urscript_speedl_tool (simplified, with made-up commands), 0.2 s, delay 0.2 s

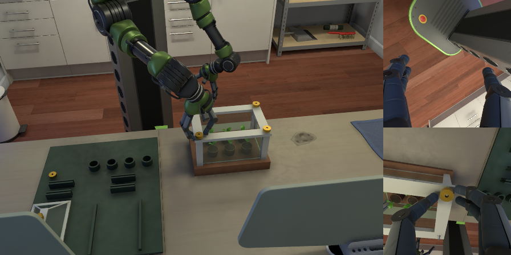R 2 713 853, -1 100 -1, -94 -1 -34, 29, tips 0 -24 145, 12 22 146, -12 22 146. L 21 936 1438, -31 94 14, -86 -34 38, 126, tips 0 75 145, 12 -74 147, -12 -74 147. Base. Camera 1640, -2 63 78, 100 3 0

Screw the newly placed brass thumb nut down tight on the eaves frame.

right: speedl(in_tool([0.002, 0.000, 0.000, 0.00, 0.00, -1.84]), a=5)
right: rq_move(197)
right: set_thumb([0.000, 0.000, 0.000])
right: set_index([0.000, 0.000, 0.000])
right: set_middle([0.000, 0.000, 0.000])
left: speedl(in_tool([0.000, 0.000, 0.000, 0.00, 0.00, 0.00]), a=5)
left: rq_move(0)
left: set_thumb([0.000, 0.000, 0.000])
left: set_index([0.000, 0.000, 0.000])
left: set_middle([0.000, 0.000, 0.000])
set_base([0.000, 0.000, 0.00])
